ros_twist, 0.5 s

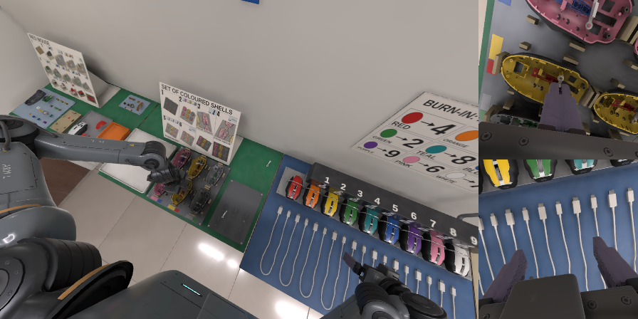R 296 -403 147, 34 0 -94, 0 -100 0, 94. L 272 344 54, 0 0 -100, 98 20 0, 2. Base. Head 25 66. Camera 214 25 794, 37 17 -91, 42 -91 0

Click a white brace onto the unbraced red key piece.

right_twist: {linear: {x: 0.000, y: 0.000, z: 0.000}, angular: {x: 0.00, y: 0.00, z: 0.00}}
right_gripper: {position: 0.094}
left_twist: {linear: {x: 0.002, y: -0.005, z: -0.002}, angular: {x: 0.00, y: 0.00, z: -0.05}}
left_gripper: {position: 0.000}
cmd_vel: {linear: {x: 0.000, y: 0.000}, angular: {z: 0.000}}
head: {pan: 0.00, tilt: 0.00}
